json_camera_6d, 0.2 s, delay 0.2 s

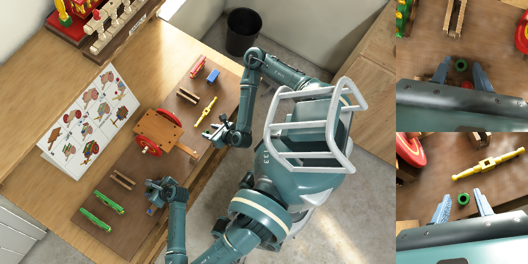R 47 -4 1633, -56 -16 81, 68 -66 34, 46. L -179 220 1519, -53 2 85, 55 -75 36, 46. Base. Camera 1547, 7 -40 -92
{"right": {"position": [0.047, -0.004, 1.633], "rotation": [-0.477, -0.736, -0.480, 0.675, -0.656, 0.336], "gripper": 0.046}, "left": {"position": [-0.179, 0.220, 1.519], "rotation": [-0.647, -0.656, -0.389, 0.547, -0.754, 0.363], "gripper": 0.046}, "base": [0.000, 0.000, 0.000]}

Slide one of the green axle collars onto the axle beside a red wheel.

{"right": {"position": [0.042, 0.000, 1.650], "rotation": [-0.477, -0.737, -0.480, 0.675, -0.656, 0.336], "gripper": 0.046}, "left": {"position": [-0.183, 0.223, 1.537], "rotation": [-0.642, -0.662, -0.387, 0.555, -0.749, 0.361], "gripper": 0.045}, "base": [0.000, 0.000, 0.000]}
